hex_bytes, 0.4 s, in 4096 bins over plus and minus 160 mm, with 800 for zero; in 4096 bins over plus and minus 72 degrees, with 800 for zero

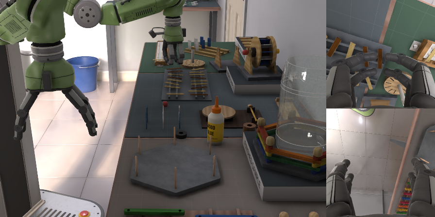R -223 374 793, 0 100 0, 99 0 11, 126, tips 18 -74 147, 18 74 147, -18 74 147, -18 -74 147. L 32 470 1560, 0 100 1, -25 -1 97, 13, tips 19 14 131, 18 -14 131, -18 -14 131, -18 14 131. Base. Camera 503, 0 39 92, 100 1 0

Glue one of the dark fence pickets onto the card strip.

8008008008008008000008008008008008008008008008008008008008087FA86E800800800E60800800800800800800800800800800800800800800800
